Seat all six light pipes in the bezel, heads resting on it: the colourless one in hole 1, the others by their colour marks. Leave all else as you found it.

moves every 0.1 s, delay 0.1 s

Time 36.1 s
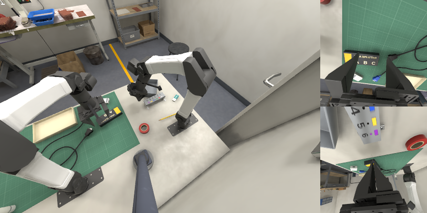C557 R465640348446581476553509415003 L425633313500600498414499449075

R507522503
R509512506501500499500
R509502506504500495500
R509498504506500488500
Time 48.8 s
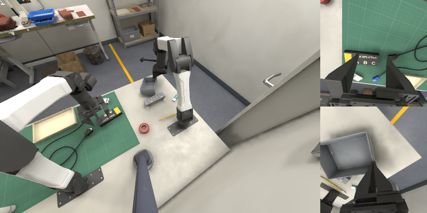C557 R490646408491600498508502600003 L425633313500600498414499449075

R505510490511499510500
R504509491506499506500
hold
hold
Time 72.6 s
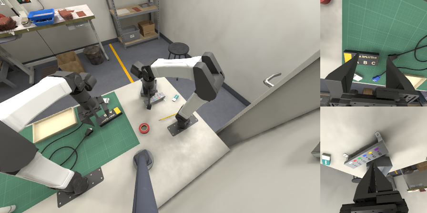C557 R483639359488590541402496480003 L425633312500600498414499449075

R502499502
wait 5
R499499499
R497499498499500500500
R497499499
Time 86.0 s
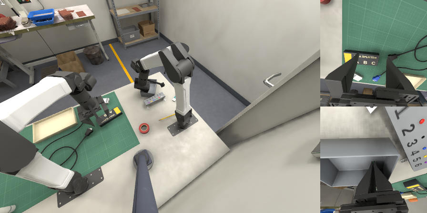C557 R474654380472596505510508401003 L425633312500600498414499449075

R500449499501504501509
R511460486499516500500
R524478472496529497500
R534494458494540496500
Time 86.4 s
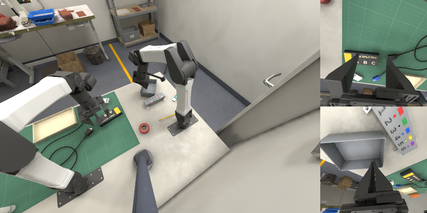C557 R477639377474596507496506400003 L425633312500600498414499449075

R538503451495547495500
R540506448496550496500
R537506452498548497500
R528512466500538499500
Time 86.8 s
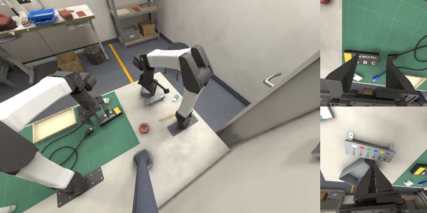C557 R491640358485598512438501422003 L425633312500600498414499449075

R517520480501526500500
R508528494500514500500
R502529503500505499500
R496519509500501500500
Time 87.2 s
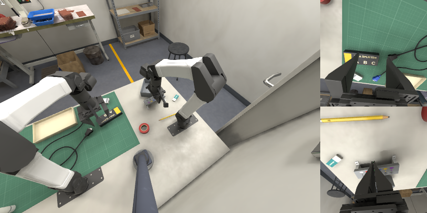C557 R498648351491598516416501445003 L425633312500600498414499449075

R493508511501501500500
R494497511503500501500
R494489511505500503500
R493486510509500506500
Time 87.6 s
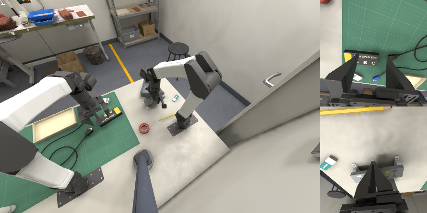C557 R496650355491598518416502445003 L425633312500600498414499449075

R492484508513501509500
R492485508516501511500
R494488507514501510500
R495493505510500507500
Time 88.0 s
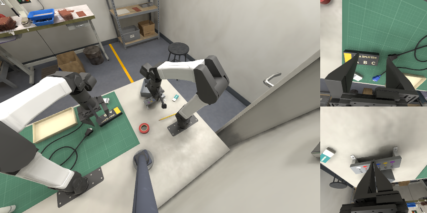C557 R493645357481592533416502446003 L425633312500600498414499449075

R496495504507500505500
hold
hold
hold
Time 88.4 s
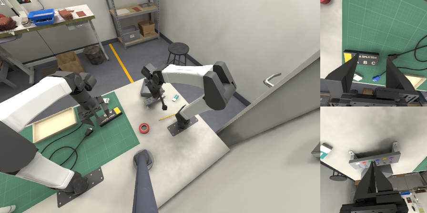C557 R493643358477589539416502446003 L425633312500600498414499449075

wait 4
R500495500501500501507
R501490498
R502483498
R502479500501503501507
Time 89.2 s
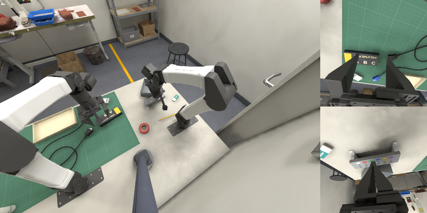C557 R494641357477589539416502446003 L425633312500600498414499449075

R500483507500513501500
R499491513499525502500
R497498518500533503500
R497502519501535504500
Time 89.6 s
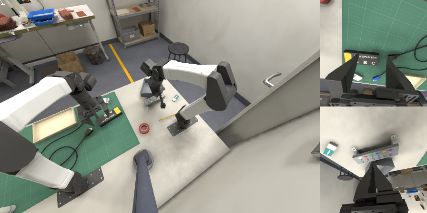C557 R493637360484589543406499466003 L425633312500600498414499449075

R498504514500527503500
R499503508500515502500
R500501504500507501500
R500499502500503500500
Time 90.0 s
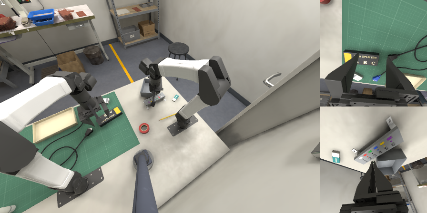C557 R493639365494589546400496495003 L425633312500600498414499449075

hold
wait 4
R499499500500499499500
R499499498500497499500
hold
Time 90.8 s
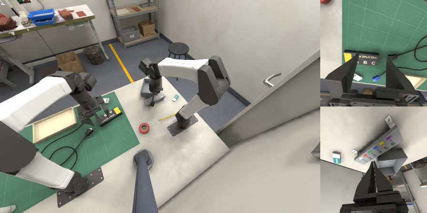C557 R493639364494589546400496495003 L425633312500600498414499449075

R500498498500498499500
hold
hold
hold
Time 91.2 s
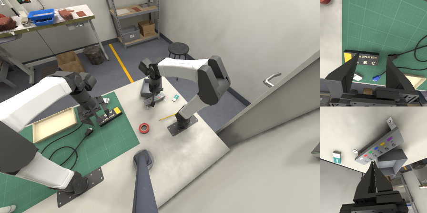C557 R493639364494589545400497494003 L425633312500600498414499449075

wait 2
R499498502501502501500
R499497503501504501500
R499498503501505502500
R499498503500504502500
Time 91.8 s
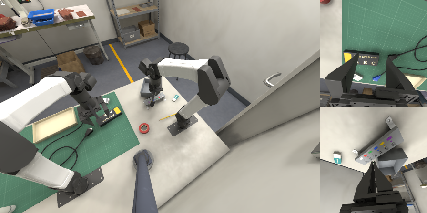C557 R493639364495589546400495498003 L425633312500600498414499449075

hold
R499499502500502501500
R499499502
hold
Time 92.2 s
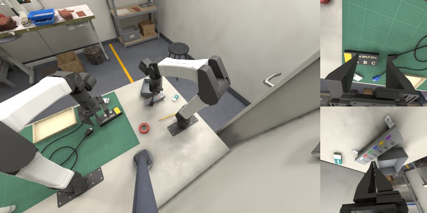C557 R493639364495589546400495500003 L425633312500600498414499449075

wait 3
R498501501500501500500
R498502500499502499500
R499504501
R500504501499501499500
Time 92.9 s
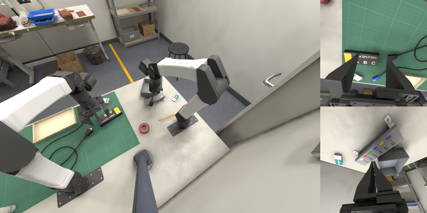C557 R493640364497590544400496501003 L425633312500600498414499449075

R499504501499500498500
R499505500498500498500
hold
R499500501
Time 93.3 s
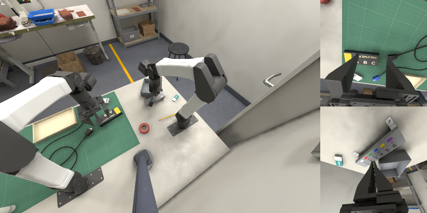C557 R493641364498590543400498501003 L425633312500600498414499449075

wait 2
R499501499500500499500
R498503498501500499500
R499506499501500498500
R499511499
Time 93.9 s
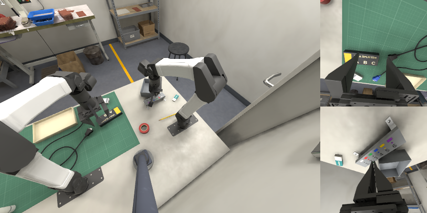C557 R492642364499590544400499501003 L425633312500600498414499449075

R500513500
R500513500
R501511500
R501508500
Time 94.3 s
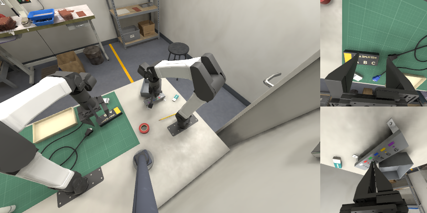C557 R493646364500590544400499501003 L425633312500600498414499449075

R500505500
hold
hold
R500504500500500500510
R500504500500500500509
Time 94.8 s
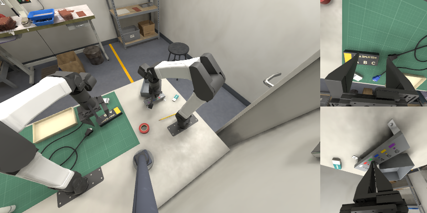C557 R493646364500590544400499501007 L425633312500600498414499449075

hold
R498504500
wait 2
R499496501
R499488502500500500500
R499480502497500500500
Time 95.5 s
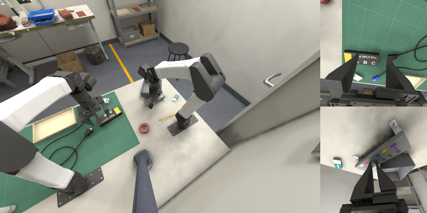C557 R494645364501590544400501501012 L425633312500600498414499449075

R499474503493499500540
R498471502484499500540
R497472500476498500540
R498478498475499501530
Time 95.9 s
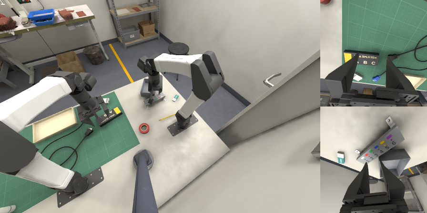C557 R493636365501595531400501500052 L425633312500600498414499449075

R499484497479499502500
R500491497487500501500
hold
hold
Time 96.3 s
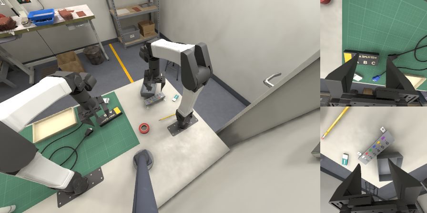C557 R492630364498600507400498499075 L425633312500600498414499449075

hold
hold
hold
hold
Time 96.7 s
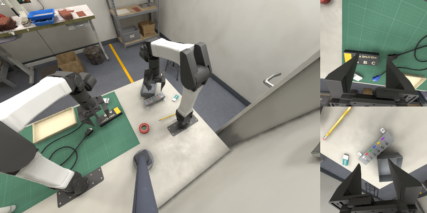C557 R492630364498600507400498499075 L425633312500600498414499449075

hold
hold
hold
hold
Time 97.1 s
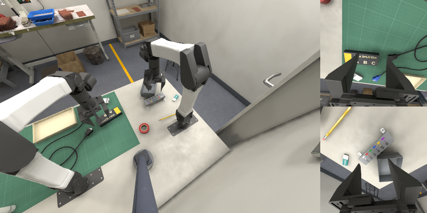C557 R492630364498600507400498499075 L425633312500600498414499449075

done
